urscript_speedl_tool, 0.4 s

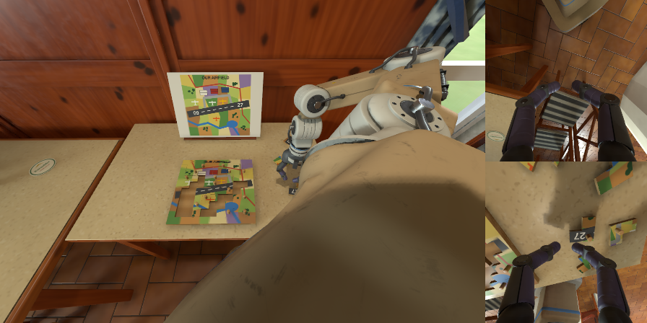R 181 535 335, 3 100 -8, 95 -5 -31, 17, tips 0 -17 146, 0 17 146. L -438 464 -200, 0 100 0, 37 0 -93, 18, tips 0 17 146, 0 -17 146. Base. Head -51 52. Camera 613, 0 79 61, 100 0 0

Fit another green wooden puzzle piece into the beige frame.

speedl(in_tool([-0.017, 0.116, 0.055, 0.08, -0.16, -0.41]), a=5) # right
rq_move(220) # right
set_thumb([0.000, 0.000, 0.000]) # right
set_index([0.000, 0.000, 0.000]) # right
speedl(in_tool([-0.001, 0.000, 0.000, 0.00, 0.00, 0.00]), a=5) # left
rq_move(219) # left
set_thumb([0.000, 0.000, 0.000]) # left
set_index([0.000, 0.000, 0.000]) # left
set_base([0.000, 0.000, 0.000])
set_head([0.00, 0.00])
